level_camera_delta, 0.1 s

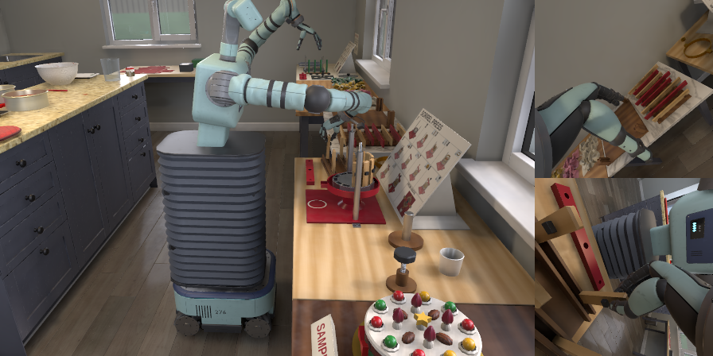R 234 511 1618, -3 89 46, -100 0 -7, 7, tips 13 26 104, 18 46 105, 3 45 105. L 189 201 2044, 0 100 0, -100 0 7, 81, tips 13 10 103, 18 -89 104, 3 -90 105. Base. Camera 629, -1 39 92, 100 2 0

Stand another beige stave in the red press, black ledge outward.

R487461476501488500493t501514496i499491497m501496498 L500500500 B500500500
